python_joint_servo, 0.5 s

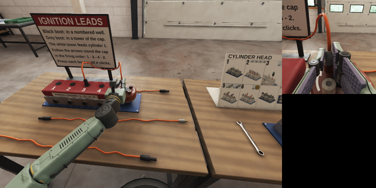R joints -101 77 91 137 -6 -38 107, 748 174 137, 100 1 -5, 2 -100 1, 14. Torso joints 563. Base. Camera 240 9 501, 76 8 -65, 11 -99 0
arm.servo_j([-1.762, 1.346, 1.590, 2.399, -0.105, -0.669, 1.864])
arm.gripper.move(0.014)
torso.move(0.563)
base.move(0.000, 0.000, 0.000)

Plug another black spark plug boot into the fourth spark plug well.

arm.servo_j([-1.764, 1.341, 1.588, 2.401, -0.097, -0.667, 1.863])
arm.gripper.move(0.031)
